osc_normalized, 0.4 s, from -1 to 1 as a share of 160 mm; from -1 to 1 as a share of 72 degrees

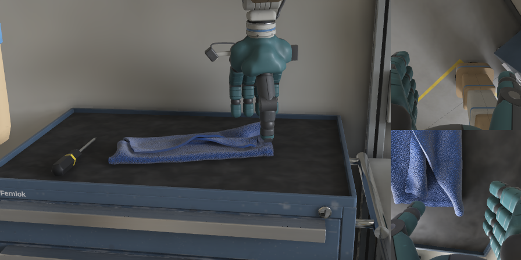R 284 -795 48, 4 -4 -100, 87 -50 6, 118, tips 0 -73 181, 43 71 184, 14 71 184, -14 71 184, -43 71 184. L 652 241 98, 0 0 -100, 0 -100 0, 156, tips 0 97 180, 43 -93 183, 14 -93 183, -14 -93 183, -43 -93 183. Camera -586 -41 407, 79 -53 -32, -57 -82 -3

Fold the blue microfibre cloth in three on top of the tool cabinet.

[-0.027, 0.019, 0.061, 0.000, 0.000, 0.000, -0.54, 0.000, 0.000, 0.000, 0.000, 0.000, 0.000, 0.000, 0.000, 0.000, 0.000, 0.000, 0.000, 0.000, 0.000, 0.000, 0.000, 0.000, 0.000, 0.000, 0.000, 0.000, -1.00, 0.000, 0.000, 0.000, 0.000, 0.000, 0.000, 0.000, 0.000, 0.000, 0.000, 0.000, 0.000, 0.000, 0.000, 0.000]
